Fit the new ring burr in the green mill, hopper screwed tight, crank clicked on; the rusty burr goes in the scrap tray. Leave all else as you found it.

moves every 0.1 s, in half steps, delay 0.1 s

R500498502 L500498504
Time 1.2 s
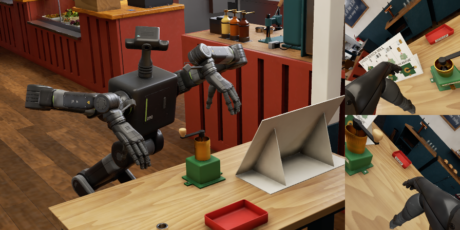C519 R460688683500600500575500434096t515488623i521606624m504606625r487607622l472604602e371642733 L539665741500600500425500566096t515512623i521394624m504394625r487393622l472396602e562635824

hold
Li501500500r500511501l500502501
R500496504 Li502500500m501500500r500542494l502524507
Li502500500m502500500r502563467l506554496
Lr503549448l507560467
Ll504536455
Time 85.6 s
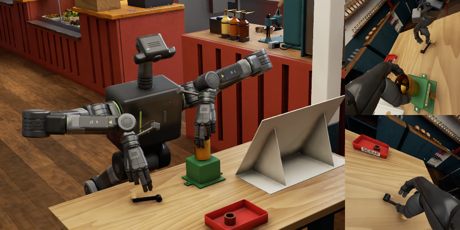C519 R469708672516599503519500402025t515527624i524567625m506567625r490540566l479539560e378650686 L519686712501600500527500596052t515487624i524421625m506421626r490457556l478459551e583636790

L503498502501598503500e520620451
L503498502500606500500
L501498503500612500500
L501498503500614500500
L501498503500616500500e453524415
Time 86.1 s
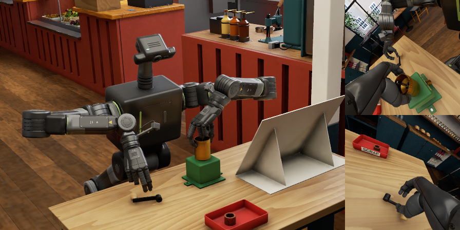C519 R469708672515599503519500402025t515527624i524567625m506567625r490540566l479539560e378651686 L519686712500600500592500539052t515487624i524421625m506421626r490457556l478459551e586660778

L501498503501616498500e441496414
L501498503501618498500
L502498501501616498500e429480423
L502498501501612498500e431452441
L501496503499604497500e434410462
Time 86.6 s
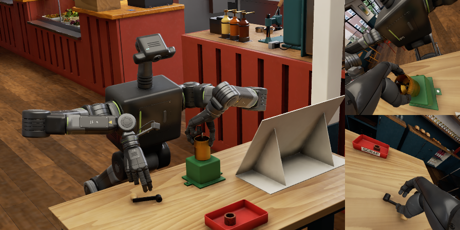C519 R469708672515599503519500402025t515527624i524567625m506567625r490540566l479539560e378650686 L519686712499600500581501442052t515487624i524421625m506421626r490457556l478459551e572662758

L499496502499596497500t499487498i500507499m500508498e429378480
L501496503499598497500t500496500i500502500m500502500e409354493
L502496501499596497500t500501500i500499500m500499500e403370502
L502498501499566497500i499499500m500499500e431422503
L502500501500530500500t499501500i500498500m500498500
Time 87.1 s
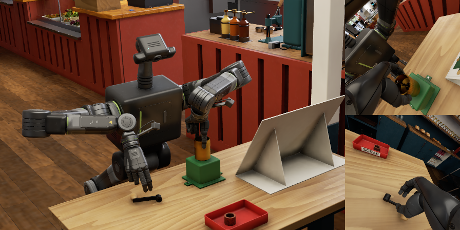C519 R469708672515599503519500402025t515527624i524567625m506567625r490540566l479539560e378650686 L519686712500600500506500400054t515489624i524420625m506420626r490457556l478459551e553634753

Lt500502500i500498500m500498500
L505498503498496499500t500506500i500494500m500494500r500501501l500501501
L502498504499460497500t500506500i500493500m500493500r500503503l501502503e509496508
L500498504498420499500t500504500i500495500r500502506l501502505e537510517
L501498503500396500500e564532522
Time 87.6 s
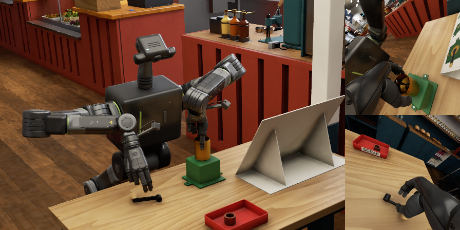C519 R469708672515599503519500402025t515527624i524567625m506567625r490540566l479539560e378650686 L519686712500600500503500400066t515494624i524413625m506413626r490459557l478460552e550630754

L503500502500390500500r500500503e586554532
L503498502500392500500r500500502l500500502e587552542
L501498506499390502500r500500502e591558554
L500496504499392502500r500500502l500500502e583550563
L500498504499390502500r500500502
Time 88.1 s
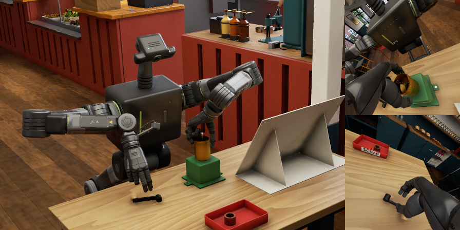C519 R469708672516599503519500402025t515527624i524567625m506567625r490540566l479539560e378650686 L520686712501600500582499443070t515496624i524411625m506411626r490460563l479461557e570641764

L501496503499390502500r500500502l500500502
L501496503500388500500e535464589
L501498503500390500500
L501498503498392499500e499428583
L500500504497396501500
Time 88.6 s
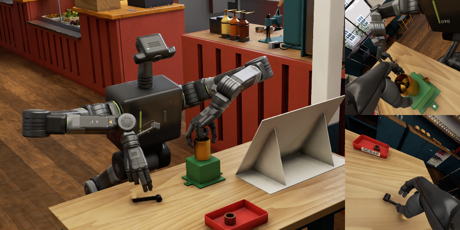C519 R469708673516599503519500402025t515527624i524567625m506567625r490540566l479539560e378650686 L520686712501600501593499537070t515496624i524411625m506411626r490460566l478461560e582638784

L499496502499400502500e448394559
L499496502499406502500
L497498501500408500500e381370530
L496498502500410500500t500495500i500504500m500504499
L500496504500416500500t500490500i500509500m500509499e354402508
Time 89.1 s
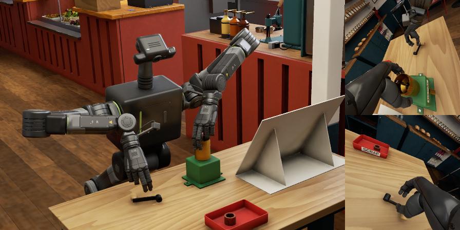C519 R469708673515599503519500402025t515527624i524567625m506567625r490540566l479539560e378651686 L519687712500600500532500595070t515496624i524411625m506411626r490460566l478461560e566611798

L502498504500420500500t500488500i500512500m500512500e399446494
L502498501500434500500t500497500i500501500m500501500e448478485
L503498499499462502500t501487499i499505500m500506499r500500498l501500498
L503498502t503472495i498512499m499513497r500500497
L501498503498498499500t504461489i498518497m499518495r500500497l501500497
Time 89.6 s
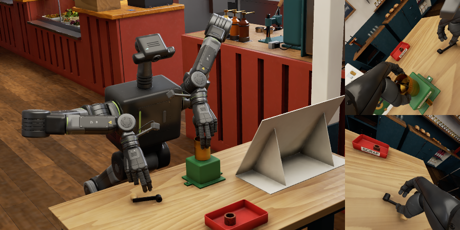C519 R469708672515599503519500402025t515527624i524567625m506567625r490540566l479539560e378650686 L519686712500600500473500596054t514487624i524419626m507418625r490460565l479461559e544598797

Lr500500497
L502498501t503460487i498521495m500521494r500500497l501500497
L502498501502516501500r500500497e544520498
L500498500502552501500t502462488i499520496r500500497l500500498e626568496
L500498500499586502500t502465490i499519497m500519495r500499497l500500498e681622493
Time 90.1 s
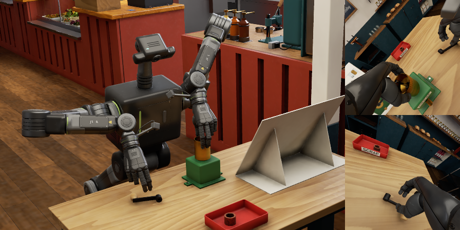C519 R468708673516599503519500402025t515527624i524567625m506567625r490540566l479539560e378650686 L519686712501600500476500597050t516485624i523420625m506419625r491460560l480461555e546599797

L502498501499596502500t503468492i499516498m500517496l500499498e673654486
L502498501499596502500t503472494i499514498m499515497e635662475
L500498500500596500500t501475495i498512498m499513497r499499499l500499499e595660459
L499498502499600502500t500477496m500512498r499499499l500499499e565658447
L499498502499604502500t500477496i499511499m500511498e533642434
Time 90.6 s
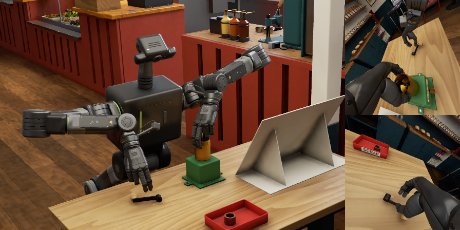C519 R469708673515599503519500402025t515527624i524567625m506567625r490540566l479539560e378651686 L519686712501600501552499585051t516486624i524420625m506420625r490459557l479460552e583634792

L501498503499610502500t500474495i499512499m500512498r500499499l500499499
L499498502500616500500t501469493i499515498m500516496
L499498502500618500500t501464490i498519497m499519495r500498499
L499498502502620501500t501464489i498520496m499520494e447522406
L498498503502620501500t501464490e436498411
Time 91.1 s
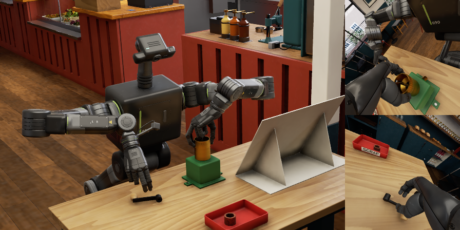C519 R469708672515599503519500402025t515527624i524567625m506567625r490540566l479539560e378650686 L520686712500600499600500506051t516485624i524419626m506419625r490458556l478458551e583658773

L498498503501620498500t501465490
L498498503499618497500t501466491i498518497m500519495e424482422
L498498503500616500500t501468492i499517498m500517496e423438443
L500498504501608498500t496470493i500516498m501514497e421386471
L501498506501602498500t490471493i500516498m502512497e411366490
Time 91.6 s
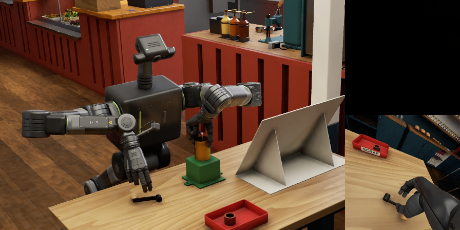C519 R469708672515599503519500402025t515527624i524567625m506567625r490540566l479539560e378650686 L519687712500600499556500417050t523485625i522419625m504421625r490457556l478458551e567654754

L504498505500572500500t485473493i501516498e431402500
L501496503502536501500t483474494i500513498m503511497
L501498503t482476494i500511498
L498498503500506500500t484477494i499510498m503511497
Lt485476494m503512497
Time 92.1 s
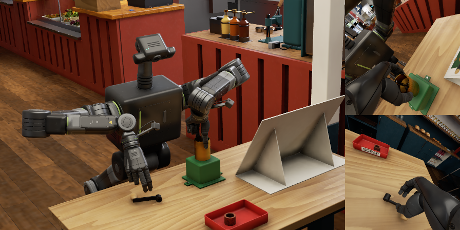C519 R469708672515599503519500402025t515527624i524567625m506567625r490540566l479539560e379650686 L520687712500600501511501401050t522485624i524421625m504420625r490457556l478458551e554635753

L498496503t491476495i499510499m501512497
R495510504 Lt493489499i500504500m501505499
R492526505500496500500 Lt499500500i500499500m499500500
R492536505 Lt500501500i500499500m500499500
R497538505 L498494503t499501500i500498500m500498500
